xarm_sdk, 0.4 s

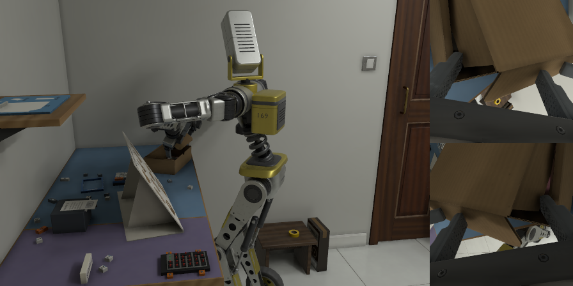R 389 -84 127, 18 66 -73, 30 -75 -60, 93. L 368 67 126, 32 -60 -73, -11 -79 60, 93. Base. Camera -523 1630 685, 38 -88 -29, -92 -40 -1
right.set_servo_cartesian([388.6, -83.8, 127.1, -140.8, -19.1, 6.9])
right.set_gripper_position(719)
left.set_servo_cartesian([367.6, 66.7, 125.6, 140.8, -18.7, 6.9])
left.set_gripper_position(718)
base.move(0.0, 0.0, 0.0)

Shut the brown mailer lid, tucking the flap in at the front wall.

right.set_servo_cartesian([388.9, -83.9, 128.9, -143.6, -18.4, 7.7])
right.set_gripper_position(713)
left.set_servo_cartesian([368.5, 71.2, 129.2, 141.5, -17.9, 6.9])
left.set_gripper_position(713)
